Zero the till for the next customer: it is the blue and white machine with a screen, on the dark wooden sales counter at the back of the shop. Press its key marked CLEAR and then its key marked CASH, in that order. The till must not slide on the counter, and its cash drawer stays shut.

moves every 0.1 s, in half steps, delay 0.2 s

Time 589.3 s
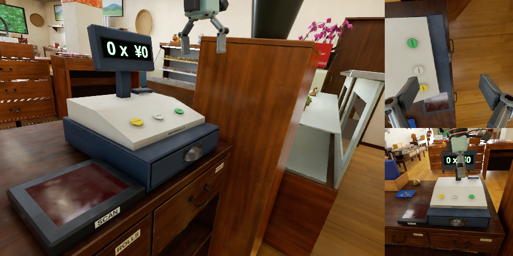C520 R507496381515599503578490439096e428449407

hold
B496501496
B485505485
B471511470
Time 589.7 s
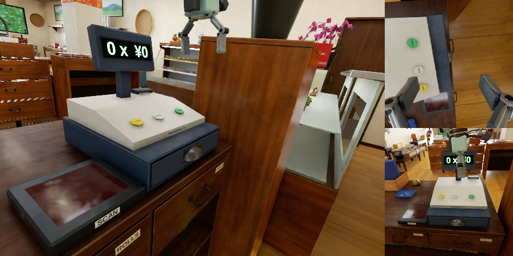C520 R507496380515599503578490438096e428449407

B457516456
B448520447
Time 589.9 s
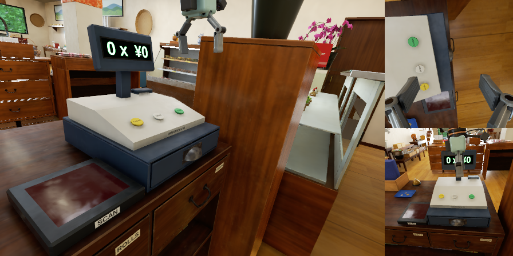C520 R502496380515599502576490436096e424449410

B444522442
B444522442
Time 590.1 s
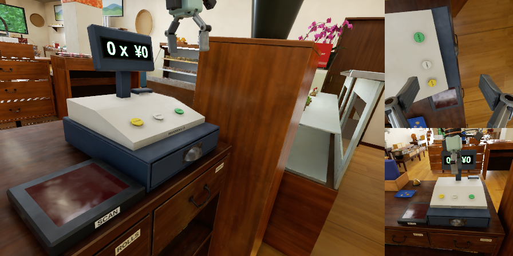C520 R492496381515599501571490430096e417449416

B447521445
B455517454
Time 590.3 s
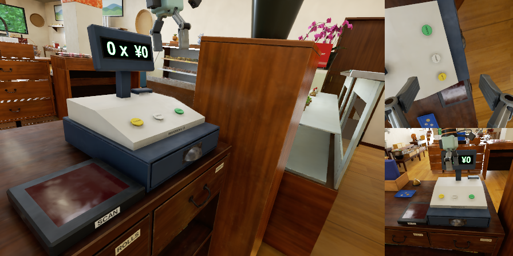C520 R481496383515599500565490425096e409449424

B468512467
B483506483
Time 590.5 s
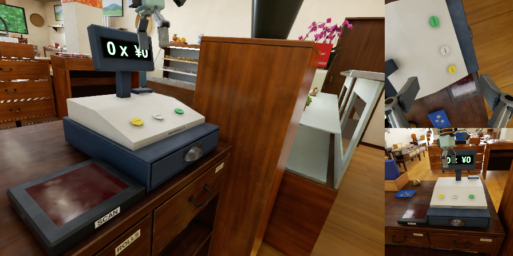C520 R472496385515599499559490420096e402449431

hold
hold
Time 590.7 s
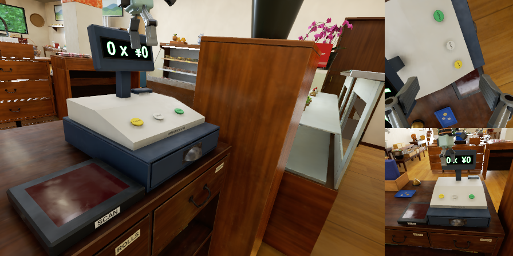C520 R468496386515599498557490418096e400449435

hold
hold
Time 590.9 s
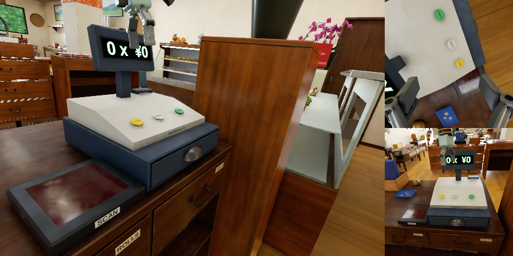C520 R468496386515599498557490418096e400449435

hold
R500502500500500500460
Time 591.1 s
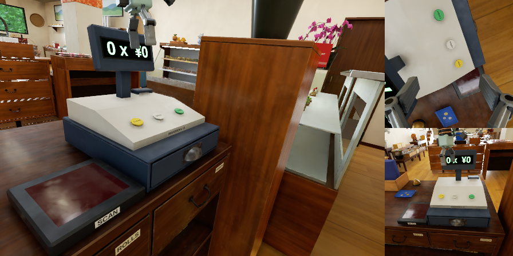C520 R468496386515599498557490418096e400449434

R501510496497506495460
R504520491493512489460
R504532484490520486500
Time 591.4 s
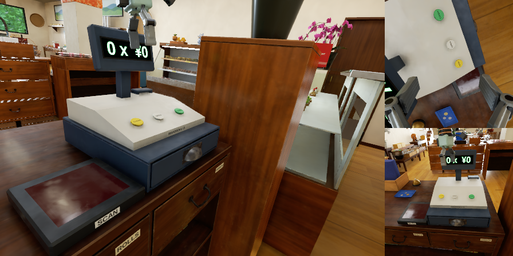C520 R468497386516599497556489418096e400449435

R507540480490526484500
R506550476492530483500
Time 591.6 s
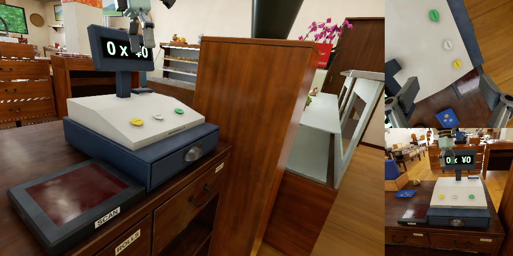C520 R469500384520598493550484415096e398450436

R506554474494532485500
R507556471497532488460
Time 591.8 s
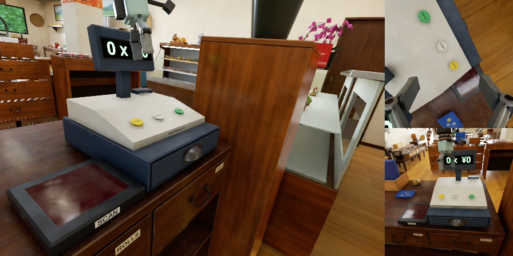C520 R470505382525596488540479411089e396451437

R507558471500534492460
R507560469503534495460
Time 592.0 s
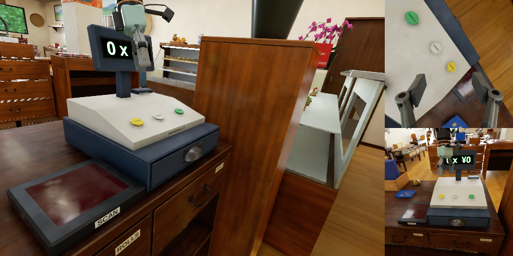C520 R470510379527595484529477407063e396451437

R505560470505534497460
R505560470505536497466
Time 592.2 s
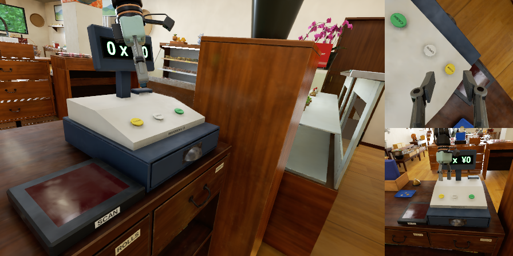C520 R471517376527595482517477404034e398450435

R505558472505536497500
R506552474505532497500
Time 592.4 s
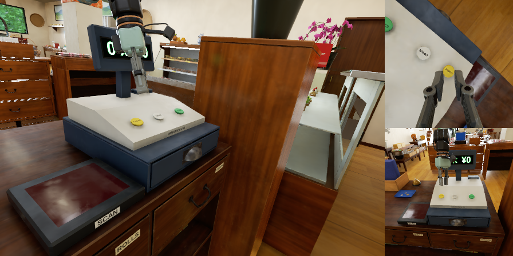C520 R471523373525595481505479402005e401447432

R504544476503526495500
R502534483501520496500
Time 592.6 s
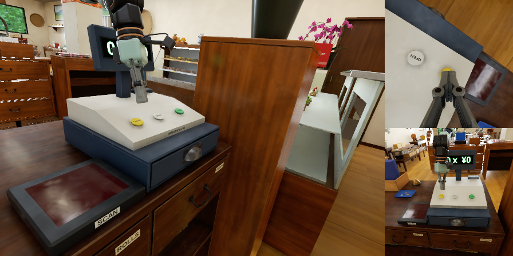C520 R472528370524595480493481402000e405444428

R501522489500512498500
R501510494500506498500
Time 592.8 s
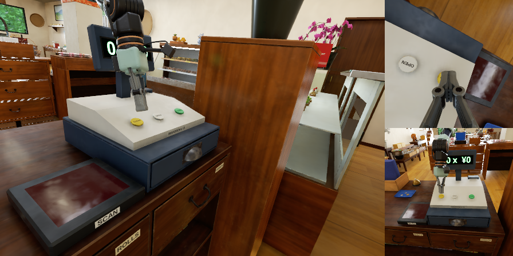C520 R472532368524595479486482403000e408440425

hold
hold
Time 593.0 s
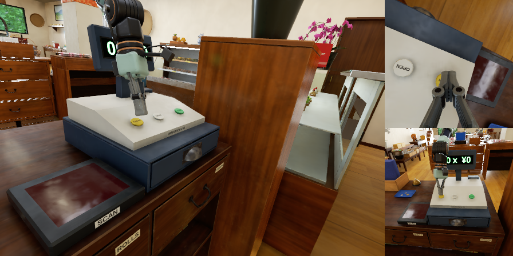C520 R473534368524595478483482403000e410438423

hold
hold
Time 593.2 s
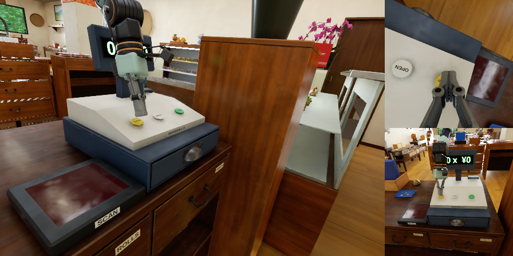C520 R472534368524594478483482403000e409439423

hold
R498502500
R497506503
R495510503
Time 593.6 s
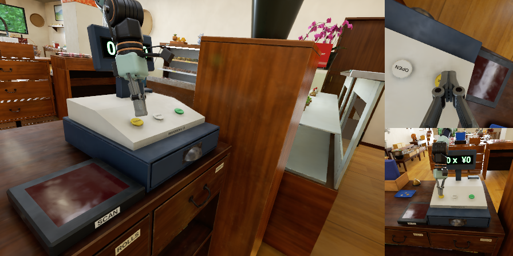C520 R472534368524594478483482403000e409439424

R495512503
R497510503
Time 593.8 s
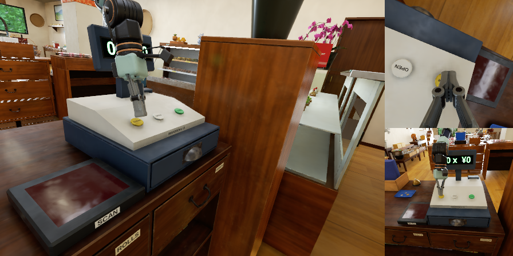C520 R472535368524595478483482403000e409439424

R497510503
R495510503
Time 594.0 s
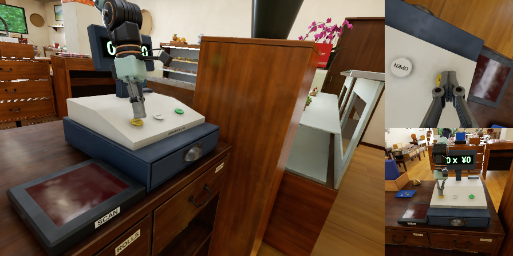C520 R471536368524595478483482403000e410438423

R495510503
R493512506
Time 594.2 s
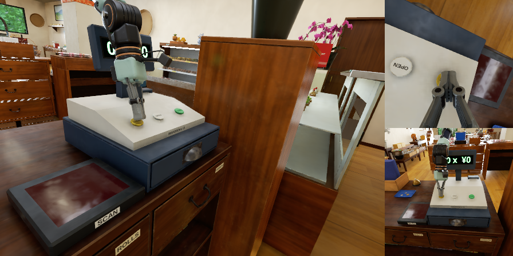C520 R471537369525594478483482403000e410438423

R495512505
R493512506
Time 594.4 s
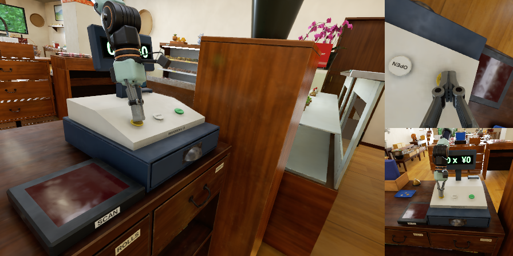C520 R471538369525594478483482403000e410438423

R500500500500500500500
hold
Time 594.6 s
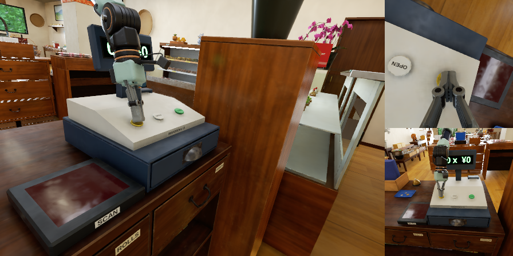C520 R470538369525594478483482403000e410437423

hold
hold
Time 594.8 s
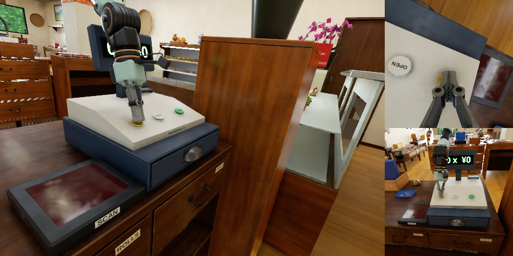C520 R471538369525594478483482403000e410438423

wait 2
R509488502
R520474505500498500500
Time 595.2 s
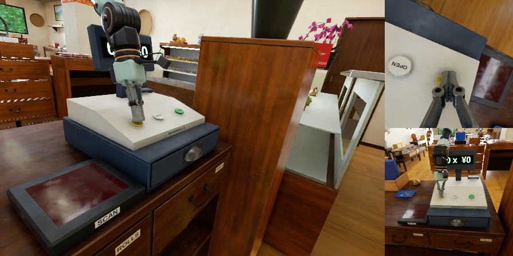C520 R471538369525594478483482403000e410438423

R537470526500492500500
R551474549500486498500
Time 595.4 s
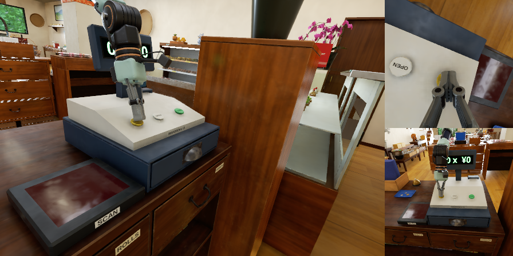C520 R472536369525594478483482403000e409439424

R561484573500480498500
R562490584501478498500
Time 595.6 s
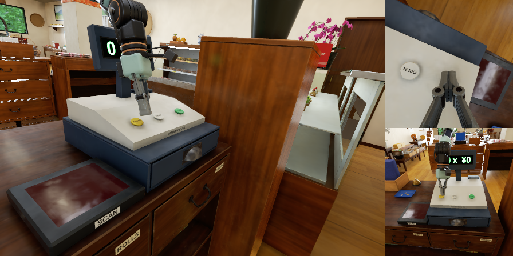C520 R477533374526594479488482402000e410440427

R563496589501476498500
R557504591501478498500
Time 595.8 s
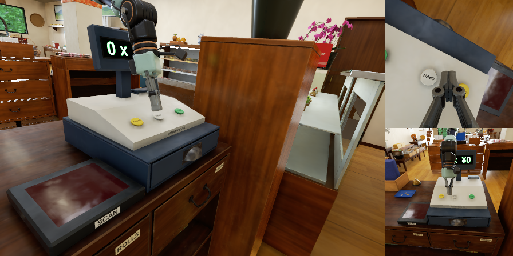C520 R484531382528594481495482402000e412441431

R553510592500478498500
R543514582500480498500
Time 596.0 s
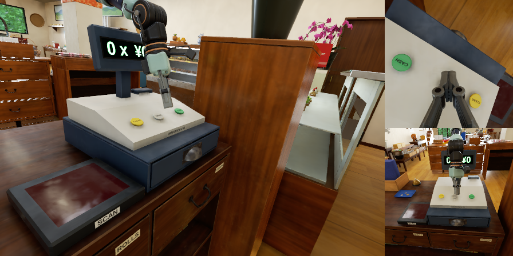C520 R490532392530594484503482402000e414441434

R528518563501486498500
R514518540501492498500
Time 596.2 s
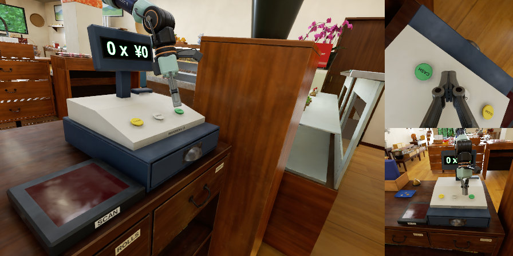C520 R495533400532594485510481402000e417439437

R504512517
R499506506500498500500
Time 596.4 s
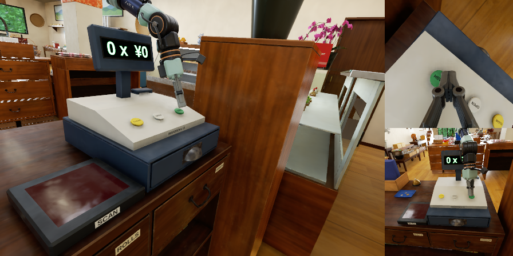C520 R497535405533594487513482403000e419438438

hold
hold
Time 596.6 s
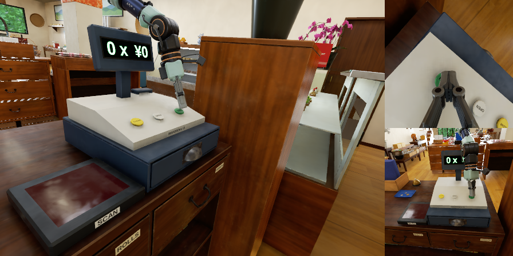C520 R497536406533594487514482403000e420438438

hold
R498504500
R495508503
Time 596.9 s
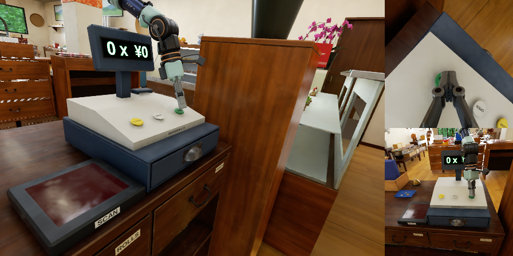C520 R497536406533594487514482403000e420438438

R495510503
R493510504
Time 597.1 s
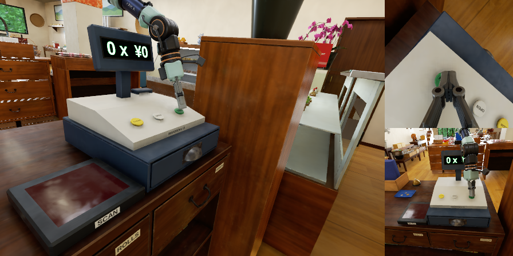C520 R496537406533594487514482403000e420438438

R494510501
R493512504
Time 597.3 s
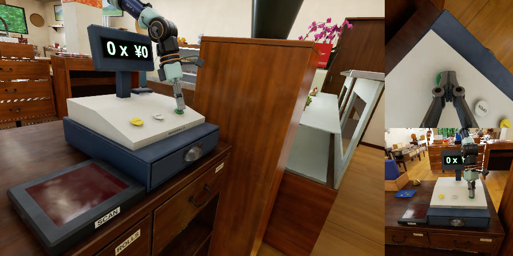C520 R496537406533594487514482403000e420438438

R491514504
R498500500
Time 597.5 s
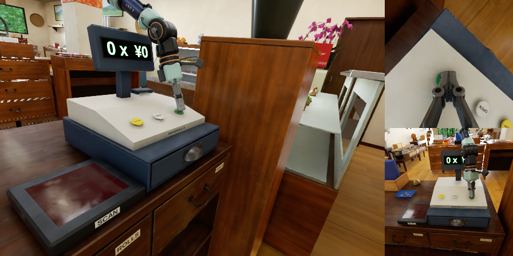C520 R496538406533593487514482403000e421437438

hold
hold
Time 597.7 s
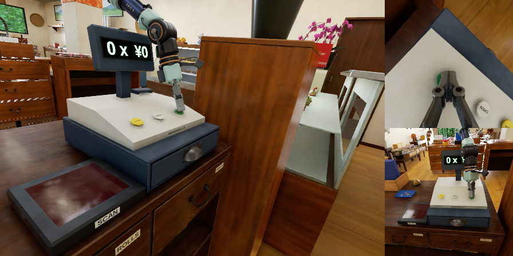C520 R496538406533594487514482403000e421437438

hold
hold
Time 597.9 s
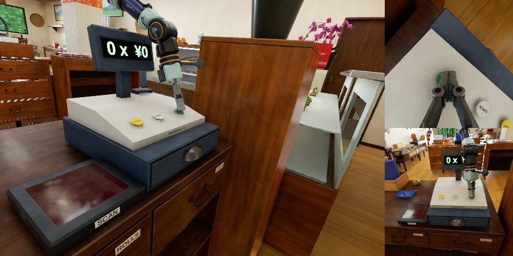C520 R496538406533594487514482403000e421437438

hold
R499478496500500500540
R500452490500502502540
R491430482500504502540
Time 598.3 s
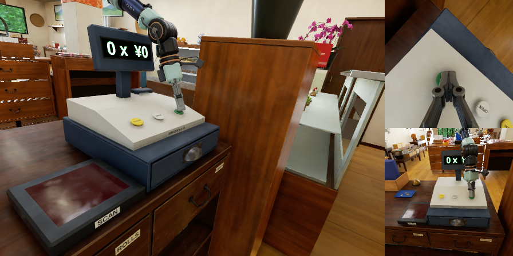C520 R496538406533594487514482403000e419439439

R486418477500506500540
R471418474500508500540
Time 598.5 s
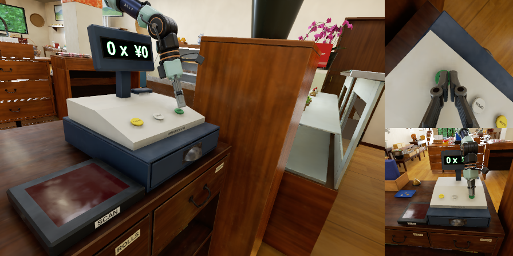C520 R495532405532594487513482403013e413444441

R462422472500508500540
R457424467500510502540
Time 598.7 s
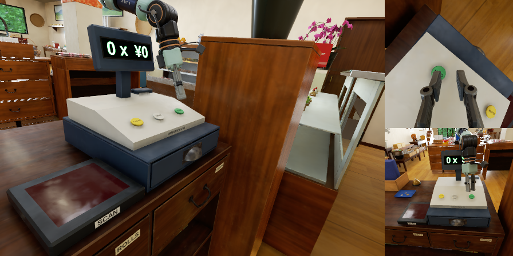C520 R493523403532594486511482402041e407448442

R453428468500510502534
R458438473499510502500
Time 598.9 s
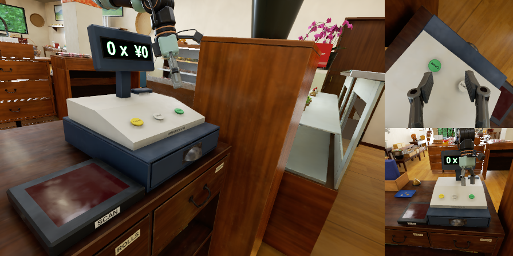C520 R489515400532594485508482402069e403450443

R467454481
R481472488500504502500
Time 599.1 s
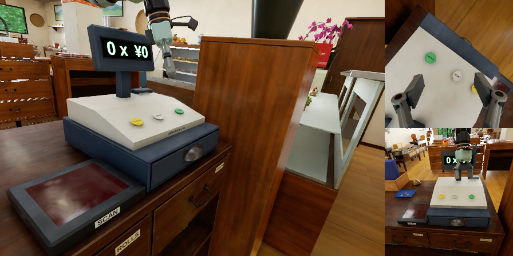C520 R485508397531594484505482402095e399452443

hold
hold
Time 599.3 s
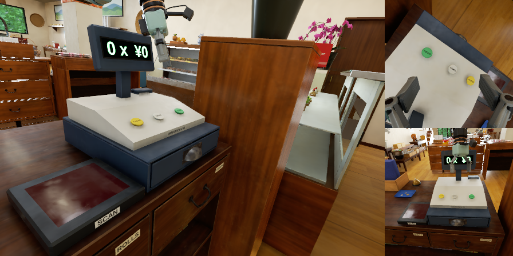C520 R482504395530594483503482402096e398452443

hold
hold
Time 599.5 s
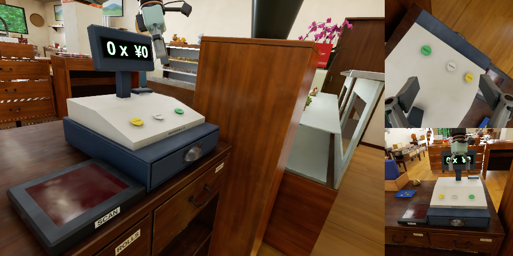C520 R481503395530594484502482402096e398452443

hold
hold
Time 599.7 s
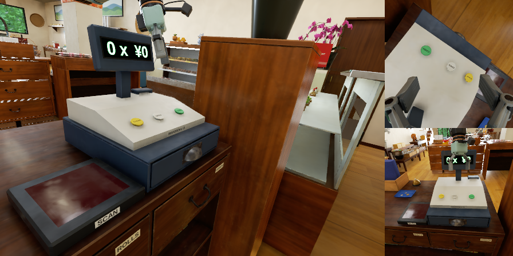C520 R481503395529594484502482402096e398452443

hold
hold
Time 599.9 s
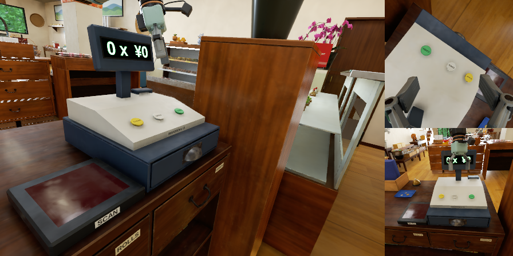C520 R481503395529594484502482402096e398452443

hold
hold
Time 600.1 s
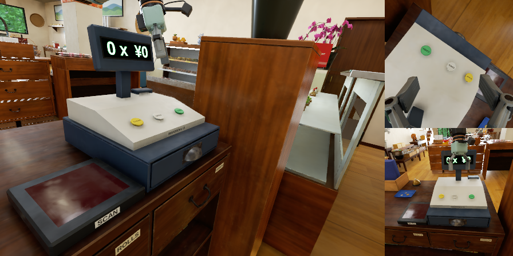C520 R481503395529594484502482402096e398452443

hold
hold
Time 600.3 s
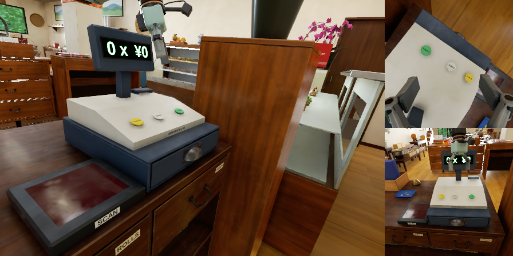C520 R481503395529594484502482402096e398452443

done
